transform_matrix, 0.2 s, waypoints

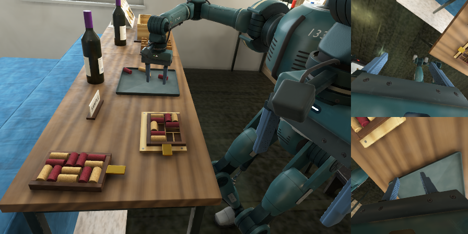R 426 -317 902, 0 1 -100, 86 -51 0, 55. L 467 361 1087, 0 0 -100, 0 -100 0, 110. Base. Camera 698 490 1302, -35 -75 -56, -93 37 8
right matrix: 0.514 0.858 0.001 0.426 0.858 -0.514 0.006 -0.317 0.006 -0.002 -1.000 0.902; gripper: 0.055
left matrix: 1.000 0.000 0.000 0.467 0.000 -1.000 0.000 0.361 0.000 0.000 -1.000 1.087; gripper: 0.110
base: 0.000 0.000 0.000

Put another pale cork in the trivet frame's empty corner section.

right matrix: 0.565 0.825 0.002 0.423 0.825 -0.565 0.006 -0.374 0.006 -0.002 -1.000 0.900
left matrix: 1.000 0.000 0.001 0.467 0.000 -1.000 0.000 0.361 0.001 0.000 -1.000 1.087
